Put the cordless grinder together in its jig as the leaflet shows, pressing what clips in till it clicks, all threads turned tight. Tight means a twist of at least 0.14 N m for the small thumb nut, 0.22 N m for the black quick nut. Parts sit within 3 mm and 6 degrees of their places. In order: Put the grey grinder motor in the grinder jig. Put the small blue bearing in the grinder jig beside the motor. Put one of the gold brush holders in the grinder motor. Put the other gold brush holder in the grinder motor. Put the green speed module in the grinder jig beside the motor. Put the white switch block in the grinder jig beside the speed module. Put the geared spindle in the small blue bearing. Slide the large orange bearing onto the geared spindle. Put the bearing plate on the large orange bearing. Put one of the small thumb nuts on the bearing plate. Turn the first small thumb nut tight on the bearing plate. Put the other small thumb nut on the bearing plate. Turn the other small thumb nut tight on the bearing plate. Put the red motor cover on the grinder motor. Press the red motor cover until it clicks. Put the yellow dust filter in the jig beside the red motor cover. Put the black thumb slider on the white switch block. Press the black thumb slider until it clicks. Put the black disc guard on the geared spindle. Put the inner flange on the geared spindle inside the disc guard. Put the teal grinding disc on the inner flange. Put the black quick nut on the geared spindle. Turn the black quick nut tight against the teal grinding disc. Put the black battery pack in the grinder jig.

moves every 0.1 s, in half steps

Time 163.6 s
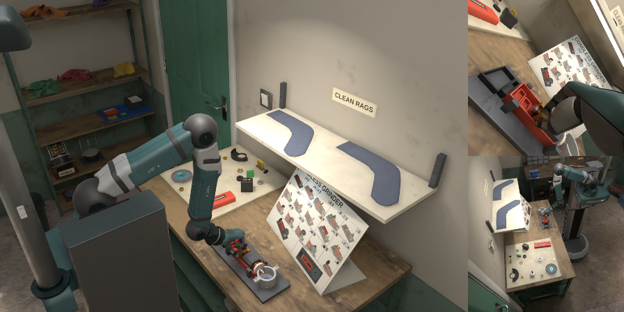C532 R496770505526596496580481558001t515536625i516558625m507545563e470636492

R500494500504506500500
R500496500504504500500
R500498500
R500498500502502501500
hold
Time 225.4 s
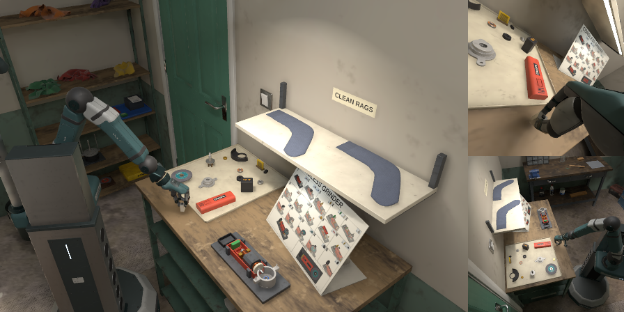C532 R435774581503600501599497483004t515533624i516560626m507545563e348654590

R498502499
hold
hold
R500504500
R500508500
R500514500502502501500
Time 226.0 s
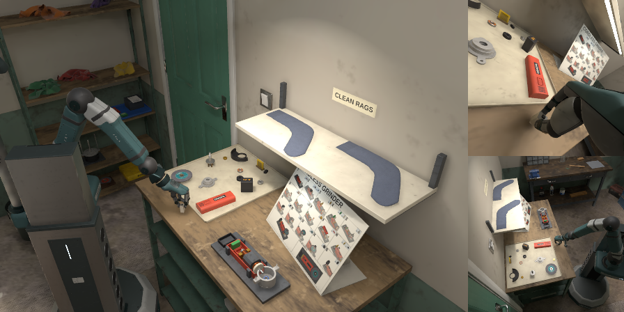C532 R434775581503600501599497483004t515533624i516560626m507545563e349655590

R501516498
R501514498502502501500
R501510498
R498506499
Rt501506499i501494498
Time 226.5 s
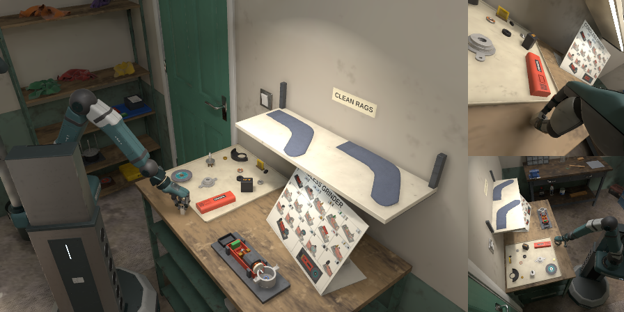C532 R434777580503600501598497482004t515533624i516560626m507545563e351656589

Rt500502500i500498500
Rt500499500i500501500
Rt500497500i500503500
Rt500495500i500505500
Rt500492499i500508499m500499505
Rt500495500i500506500m500499504
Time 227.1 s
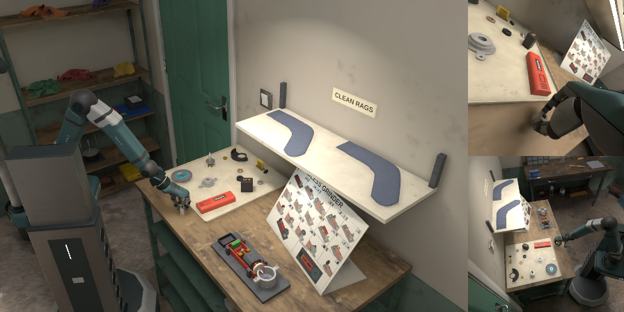C532 R434778580503600501598498482012t515528624i516565626m507545563e351656589

Rm500500506
Ri499500500m499500506
Rm499500506
Rm500499504
Rm500499503
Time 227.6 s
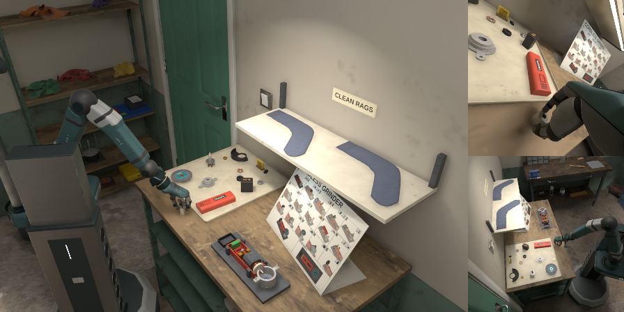C532 R434778580503600501598498482016t515525625i515568625m506543573e351656589

Rm500500502
R500498500m500500501
R500494500
R502484501
R499466506
R498452515500496500500t500497500i500504500
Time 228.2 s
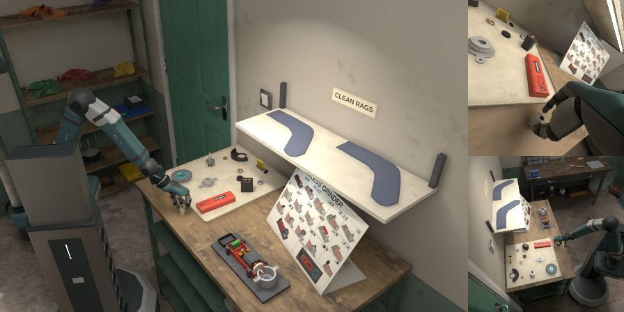C532 R434775581503600502598498482016t515525625i515568625m506543574e349655590

R492450540497486501500
R488460563493476503500t500497500
R485474582492470502500
R483482590492468502500
R485486587493468503500
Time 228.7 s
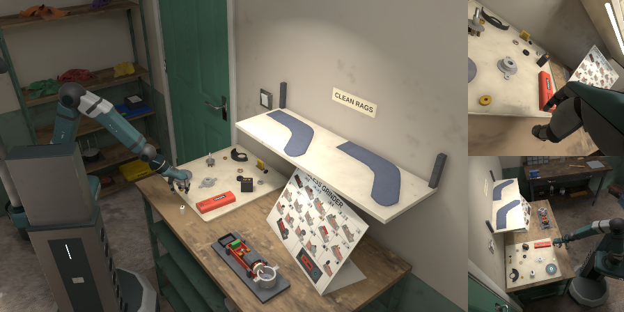C532 R431766596502600497600498502021t515522625i515572625m506543574e340651595

R487488576493472503500
R491494553496482502500
R495496532499490502500
R498498515500496500500
hold
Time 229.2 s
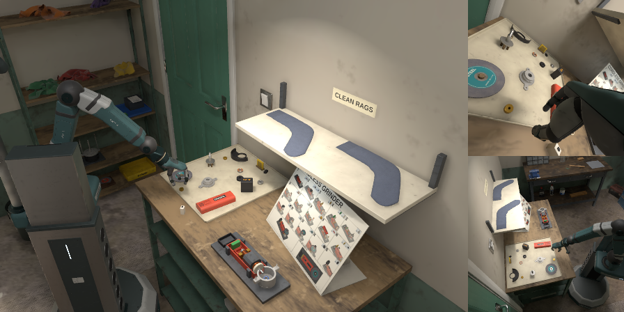C532 R429764607501600493599500517021t515522625i515572625m506543574e338650597

hold
hold
hold
B500500508
B500500521
B500500538
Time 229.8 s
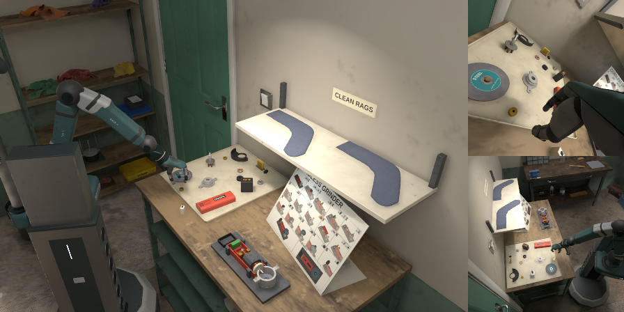C532 R429764610501600493598500519021t515522625i515572625m506543574e337650598

R499500502 B500500552
B500500564
B500500572
B500500577
B500500577
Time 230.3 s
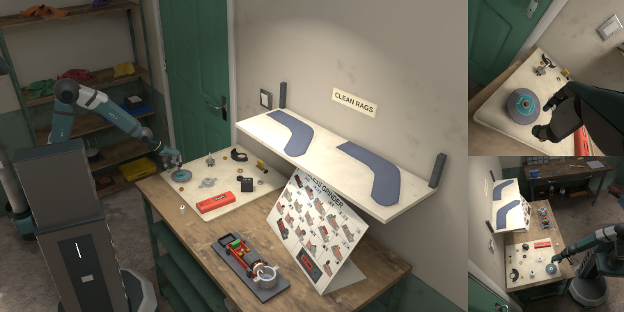C532 R418764638503600494590500543021t515522625i515572625m506543574e333650603

R499500502 B500500574
B500500568
B500500558
B500500546
R501500498 B500500531
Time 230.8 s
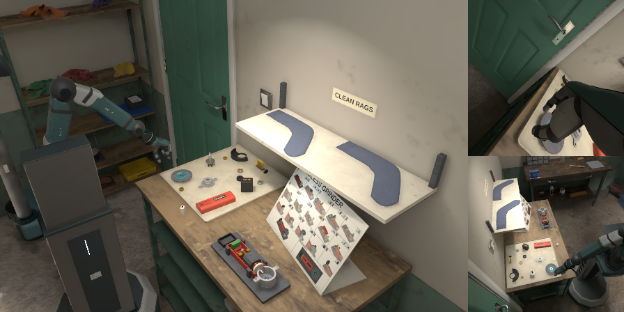C532 R404764657504600494580500560021t515522625i515572625m506543574e327650607

B500500515
R503500499
hold
hold
hold
hold
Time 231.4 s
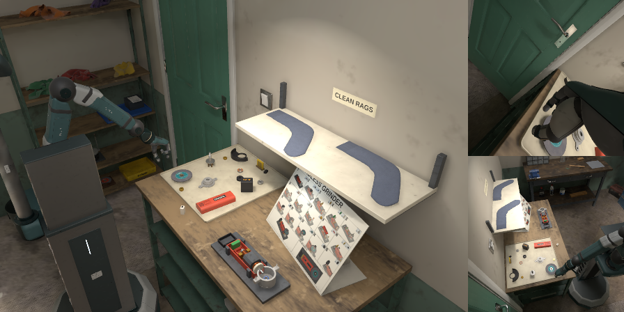C532 R402764659504600494579500562021t515522625i515572625m506543574e327650607

B497500500
B492500500
B485500501
B477500500
B469500500
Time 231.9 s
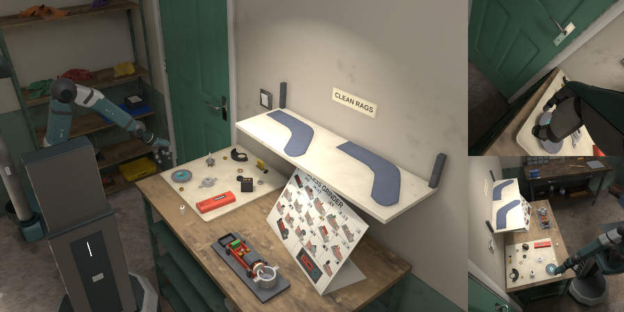C532 R405764655504600494579500562021t515522625i515572625m506543574e330650602

B463500500
B457500500
B451500500
B445500500
B440500500
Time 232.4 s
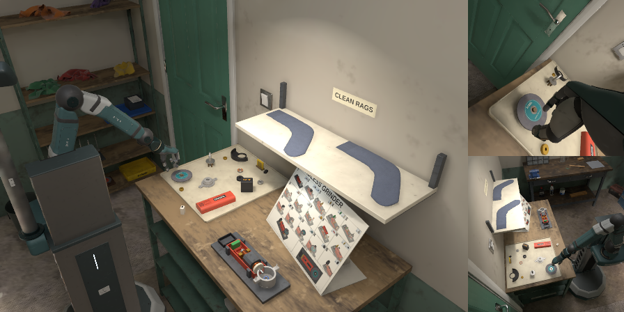C532 R418764636504600494579500562021t515522625i515572625m506543574e343650584

B436500500
B432500500
B429500500
B426500500
B424500500
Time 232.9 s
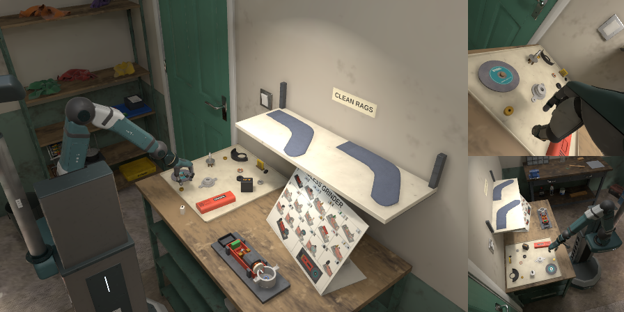C532 R438764607504600495579500562021t515522625i515572625m506543574e362650555

B423500500
B422500500
B423500500
B423500501
B426500500
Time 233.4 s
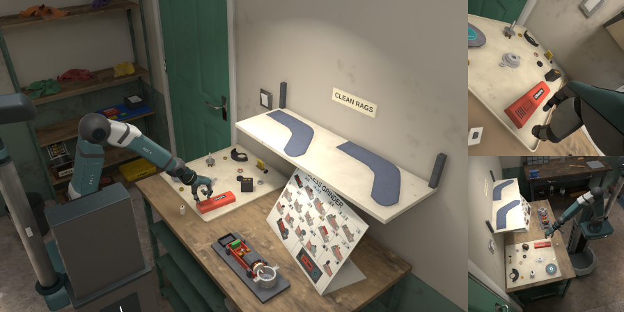C532 R460764575504600495579500562021t515522625i515572625m506543574e385650522

B428500500
B430500500
B434500500
B439500500
B444500500
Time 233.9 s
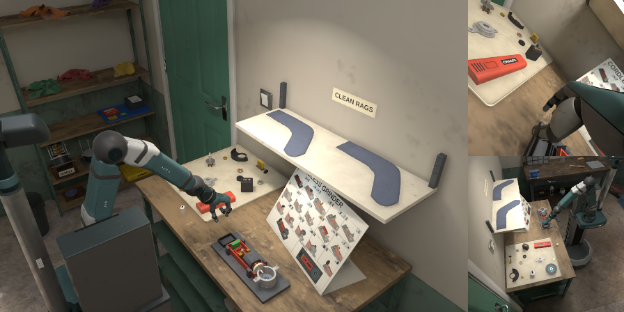C532 R480764546504600495579500562021t515522625i515572625m506543574e404650494

B449500500
B455500500
B461500500
B468500500
B474500500
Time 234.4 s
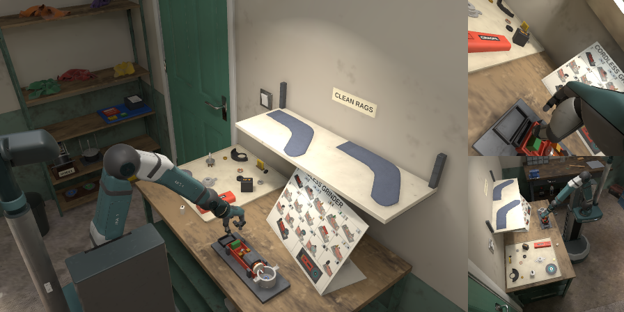C532 R493764528504600495579500562021t515522625i515572625m506543574e417650475

B481500500
B489500500
hold
hold
hold
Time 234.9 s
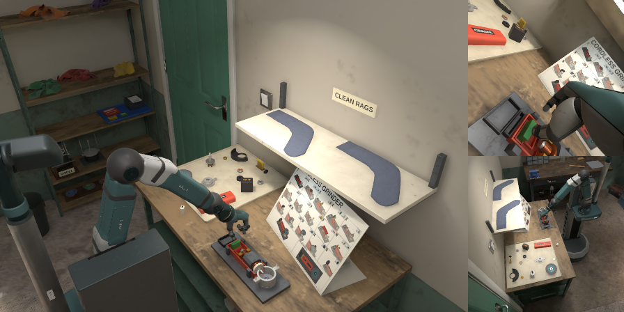C532 R496764524504600495579500562021t515522625i515572625m506543574e420650471

hold
hold
hold
R494500506500498500500
R484500514500494500500
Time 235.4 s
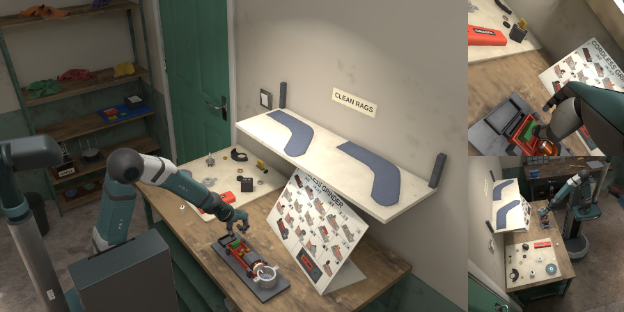C532 R495764524504600495578500563021t515522625i515572625m506543574e420650471

R460502534500488500500
R439504554500480500500
R422506570500474500500
R416506577500472500500
R411506581500470500500
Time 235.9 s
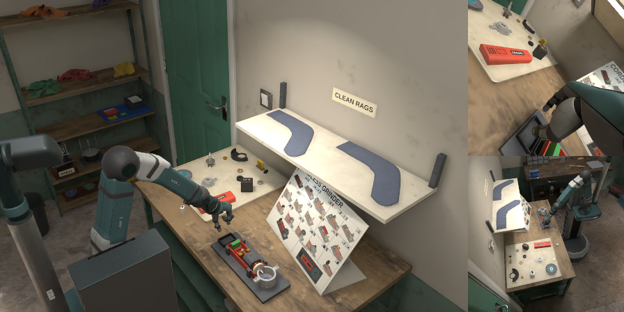C532 R479765539506600495564500577021t515522625i515572625m506543574e416650473

R407506584500470500500
R404508585502470501500
R407506584502472501500
R406506586500470500500
R406506586500470500500
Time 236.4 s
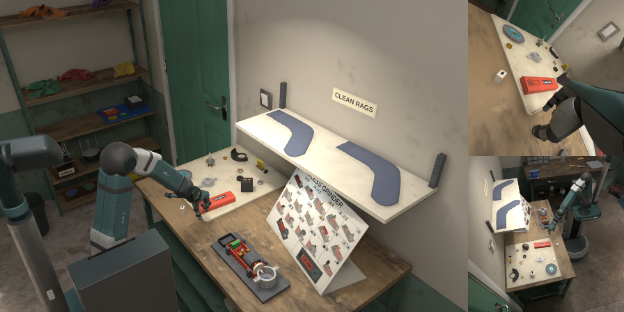C532 R457767560507600496542500591021t515522625i515572625m506543574e413651480

R405508583499472502500
R405506583502474501500
R411506577502476501500
R421504569502478501500
R442502549500486500500
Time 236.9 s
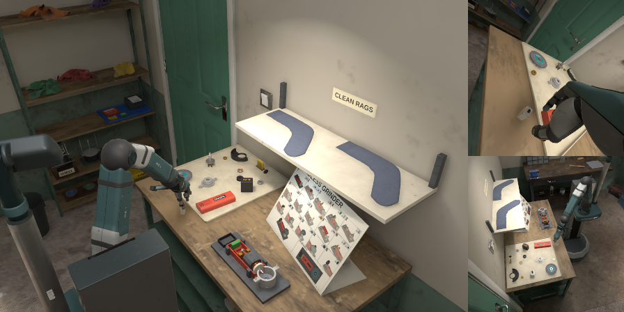C532 R437768578508600498522500598021t515522625i515572625m506543574e410653490

R463502529502492501500
hold
R492500505
hold
hold
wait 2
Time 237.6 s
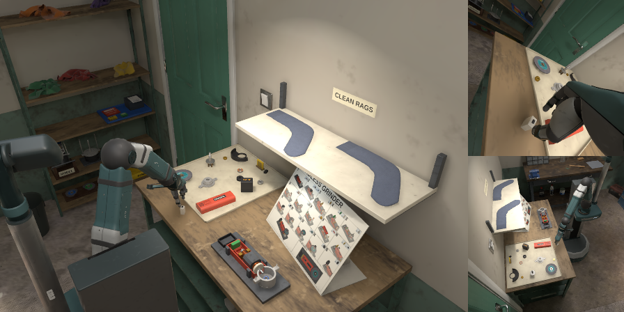C532 R434768581507600499520500598021t515522625i515572625m506543574e409654492

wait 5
R500504500498498499500
R500512500
R501522498499496497500
R499532497498494496500
R499534497
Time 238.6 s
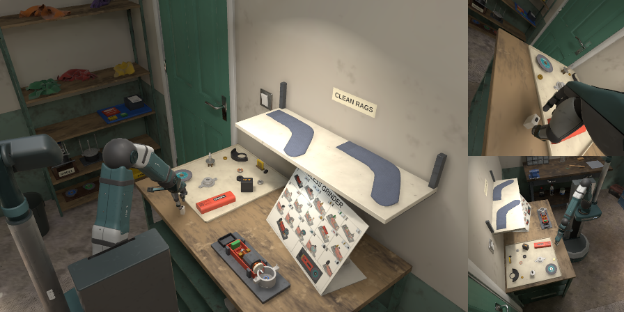C532 R434772580509600498517501599021t515522625i515572625m506543574e410656494

R500530500
R500520500501498498500
R500512500
R500506500500500500500
R500502500
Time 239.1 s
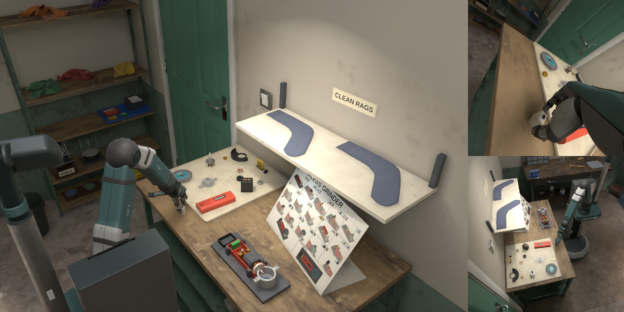C532 R434777580510599498516501599021t515522625i515572625m506543574e411657498

hold
Rt500506500i500494500
hold
Rt500506500i500494500
Rt500505500i500494500
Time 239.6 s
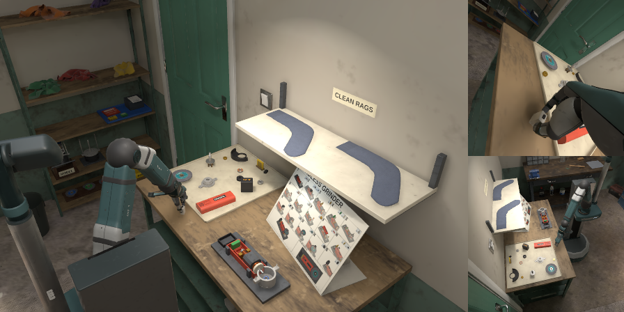C532 R434777580510599497516501599013t515527625i515567626m506543574e411657498

Rt500505500i501494500
Rt500504500i501494500
Rt500502499i500497499
Rt501506498i501493498m500500498
Rt501508497i501492497m500500497
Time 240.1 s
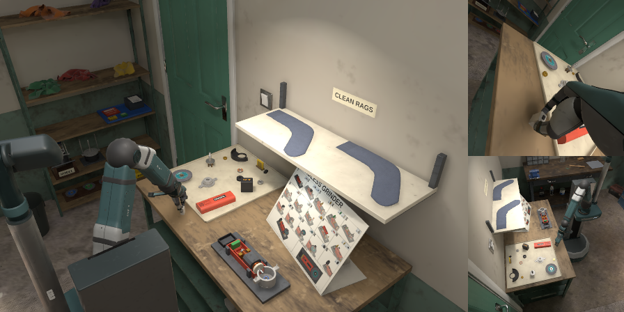C532 R434777580510599497516501599009t515530624i515563626m506544573e411657498

Rm500500497
R500498500t500509498i501492498m500500497
R500492500m500500497
R501482498m500500497
R508464491500502500500
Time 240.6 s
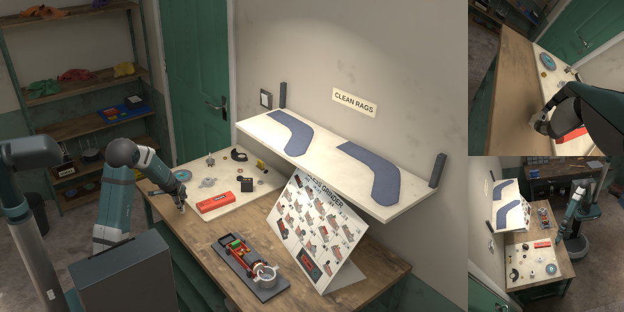C532 R434775580510599497516501599008t515530624i515563626m507544568e411657496

R520450479500506500500t501508498m500500497
R542452458500512500500
R562466437500520500500
R575478424500524500500m500500497
R580482418500526500500
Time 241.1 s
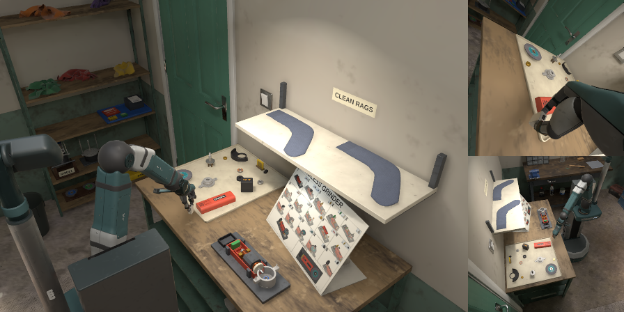C532 R445766568509600497528500596008t515530624i515563626m507544565e410651484

R584484415500528500500
R586486416499528502500m500501498
R587486415499530502500
R587484415500530500500
R586484412498530499500
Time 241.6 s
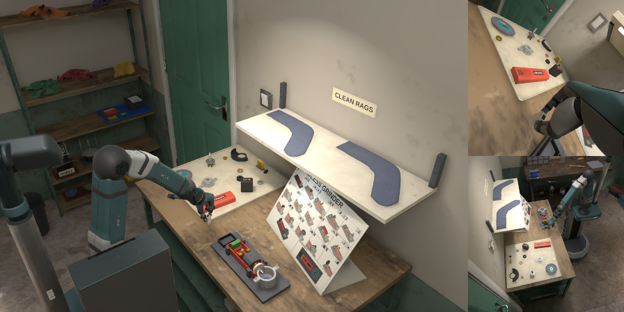C532 R465762548507600495551500586009t515530624i515563626m507545562e410648473

R586484412498530499500
R586486412500530500500
R586486412500532500500
R586486412500530500500
R582490414500530500500
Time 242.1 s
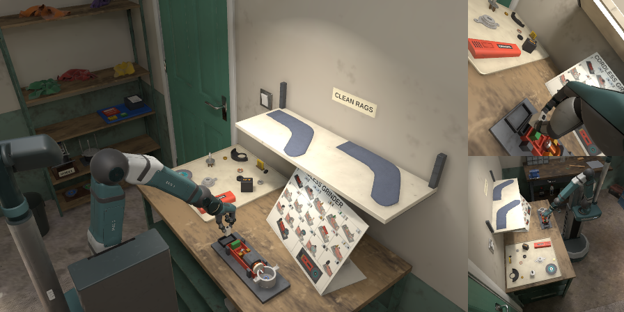C532 R487758525505600494574501567009t515530624i515563626m507545562e411648467

R570506428500524500500
R552524445498518499500
R531540468
R514546485
R504536493
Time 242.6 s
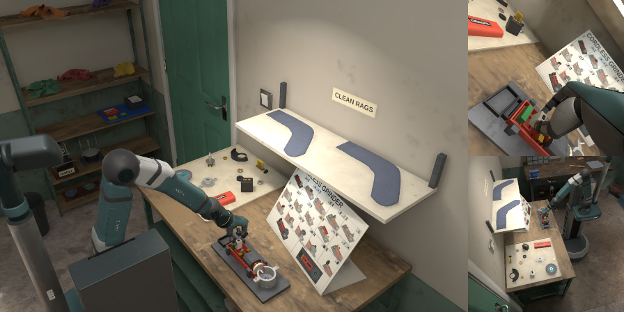C532 R495765515504600493581501559009t515530624i515563626m507545562e418649468

R502524497
hold
hold
hold
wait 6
R499502502501502498500
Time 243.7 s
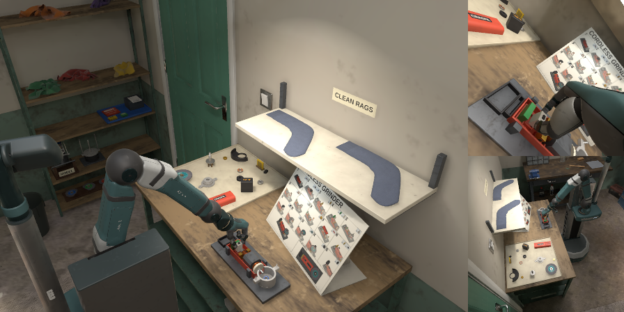C532 R495767515505600493581501559009t515530624i515563626m507545562e420650469

R499504502
R499504502502500497500t502508498
hold
R499502502501500498500
R500504500
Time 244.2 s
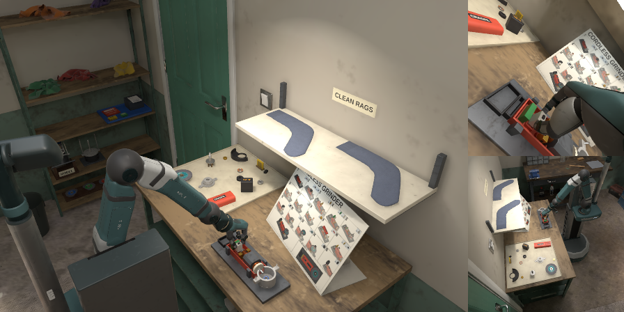C532 R495768516506600494581498559009t516530624i515563626m507545562e420650469

R500506500
R500508500
R500508500
hold
hold
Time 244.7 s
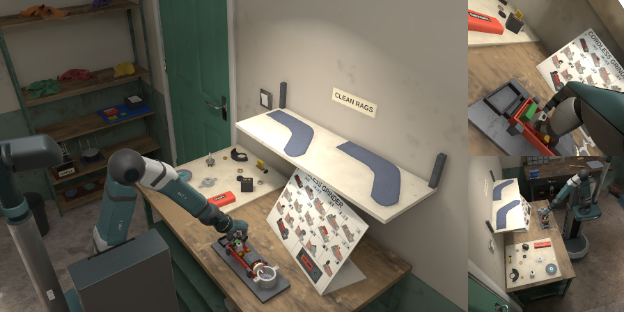C532 R495769515507600494581498559008t516531624i515563626m507545562e421650470

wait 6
R498502499
R497498501499498497500
R497496501500496496500
R499496502
R500494500499498497500
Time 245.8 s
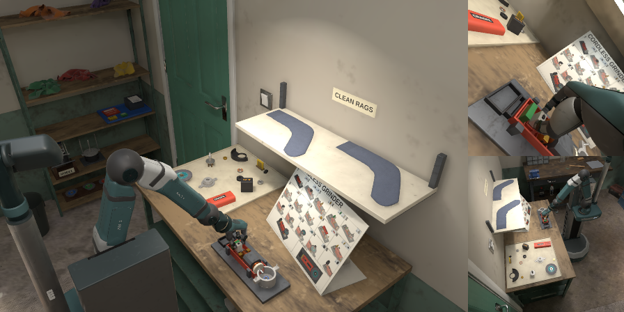C532 R495768516509599494580496560008t516531624i515563626m507545562e420650470

hold
hold
hold
Rt499507498i501491497
hold
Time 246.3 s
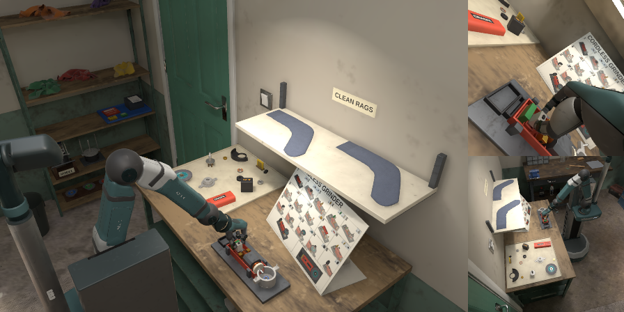C532 R495768516509599494579496561009t516530624i515563625m507545562e420650469

hold
hold
hold
hold
R500502500
R502504501499500502500
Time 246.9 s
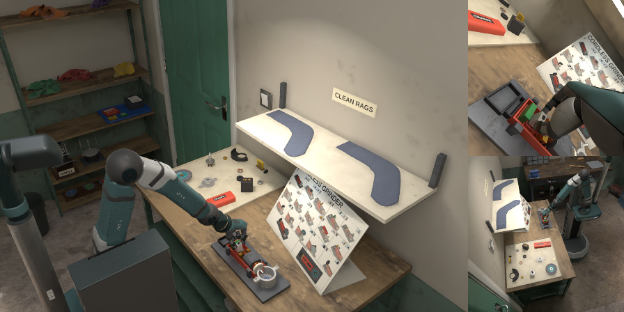C532 R495768516509599494579496561009t515530624i515562625m507545562e420650469

R502506501498502503500
R502508501500502504500
R502508501500502504500
hold
R500502500499500502500
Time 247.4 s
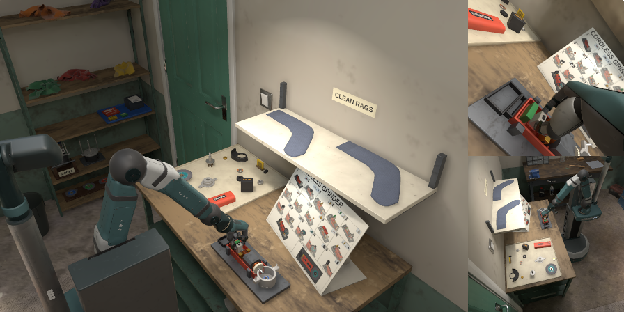C532 R495770516506600493580499560009t515530624i515562625m507545562e422650470

hold
Rt501508498i501492498
hold
Rt502512497i502489497m500500501
R500504500t503521493i504480492m500500502
R500506500t504532487i506470486
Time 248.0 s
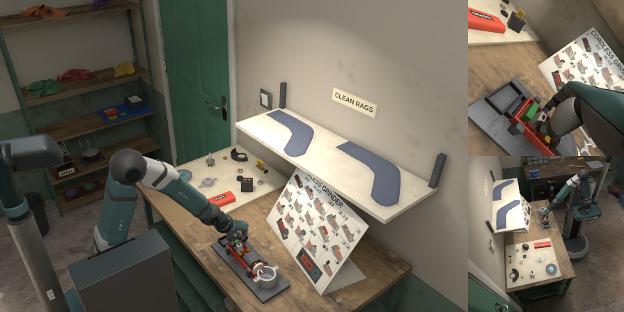C532 R495770516506600493580499560008t516531624i516562625m507545563e422651471

R500508500i506469486m500500501
R500508500i505470486m500500499
R500508500
R500506500
R500510500
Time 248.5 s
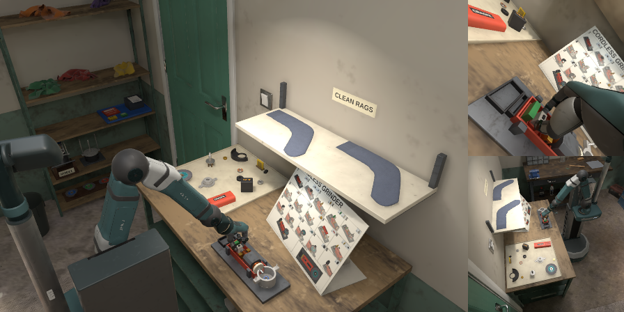C532 R496772516506600493580499560007t516531624i515561625m507545563e423651471

R500518500
R500524500
R498528499
R500528500
R500530500
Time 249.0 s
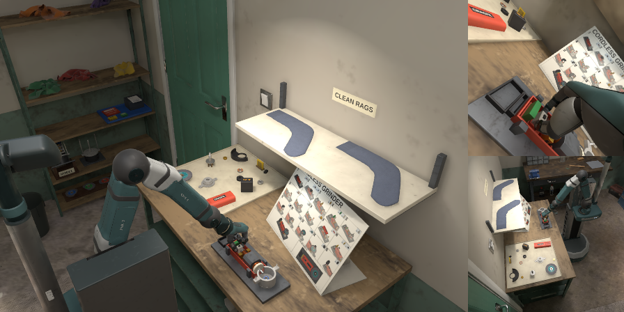C532 R496772516507600494580498560007t515531624i515561625m507545563e424651472

hold
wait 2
R498524499
R498520499
R498512499
R498502499
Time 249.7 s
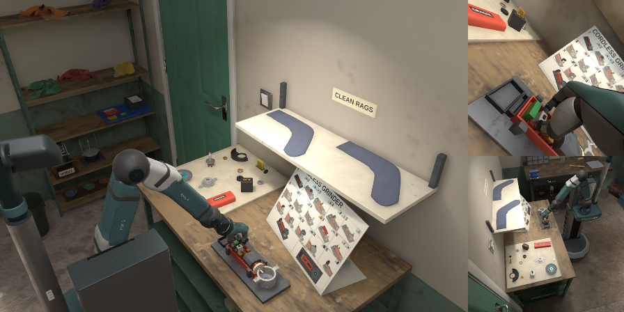C532 R496772516507600494580499560007t515531624i516561625m507545563e424651472

R498498499
R498496499
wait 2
R500498500
hold
R500500500
Rt502524491i504477490
Rt500508498i501492498
R500502500t500499500i500501500
